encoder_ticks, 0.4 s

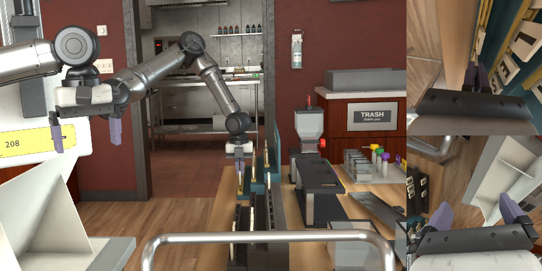R joints 103 6 -84 72 -80 101 -112, 552 45 357, 0 0 -100, 0 -100 0, 94. L joints 36 124 -95 111 108 -33 -59, 89 667 86, 0 0 -100, 57 82 0, 5. Torso joints 280. Base. Camera 1329 -110 508, -87 45 -19, 46 88 -5
3218,2111,1092,2870,1140,3193,777,94,2456,3458,966,3306,3278,1670,1373,5,280,0,0,2048

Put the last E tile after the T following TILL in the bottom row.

3218,2111,1092,2870,1140,3193,777,94,2453,3445,961,3302,3270,1680,1382,0,280,0,0,2048
